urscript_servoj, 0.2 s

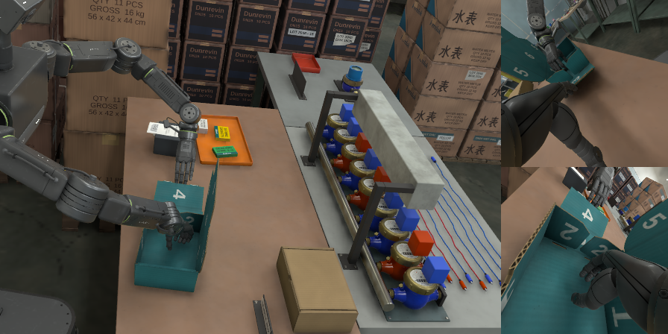R joints 83 24 -120 74 125 -24 -45, 559 -42 865, 0 2 -100, 33 94 2, 30, tips 13 18 104, 18 61 105, 3 60 105, -10 61 103, -23 63 92. L joints 81 53 -108 77 129 -53 -80, 524 261 905, 0 3 -100, -9 100 3, 81, tips 12 31 89, 18 -110 90, 4 -110 91, -11 -111 88, -26 -105 71. Torso joints 789. Base. Camera 652 -1356 2053, 5 83 -55, 98 5 18
servoj([1.4495, 0.4171, -2.0945, 1.2849, 2.1792, -0.4118, -0.7939]) # right
rq_move(160) # right
set_thumb([0.013, 0.018, 0.104]) # right
set_index([0.018, 0.061, 0.105]) # right
set_middle([0.003, 0.060, 0.105]) # right
set_ring([-0.010, 0.061, 0.103]) # right
set_little([-0.023, 0.063, 0.092]) # right
servoj([1.4216, 0.9227, -1.8773, 1.3502, 2.2465, -0.9165, -1.4042]) # left
rq_move(0) # left
set_thumb([0.012, 0.031, 0.089]) # left
set_index([0.018, -0.110, 0.090]) # left
set_middle([0.004, -0.110, 0.091]) # left
set_ring([-0.011, -0.111, 0.088]) # left
set_little([-0.026, -0.105, 0.071]) # left
set_torso([0.789])
set_base([0.000, 0.000, 0.0000])

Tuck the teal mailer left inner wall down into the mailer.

servoj([1.4311, 0.4164, -2.1092, 1.2582, 2.2027, -0.3868, -0.8053]) # right
rq_move(162) # right
set_index([0.018, 0.060, 0.105]) # right
set_middle([0.003, 0.061, 0.105]) # right
set_index([0.017, -0.110, 0.090]) # left
set_middle([0.003, -0.111, 0.091]) # left
set_ring([-0.010, -0.112, 0.087]) # left
set_little([-0.026, -0.105, 0.070]) # left
set_base([0.000, 0.000, -0.0002])
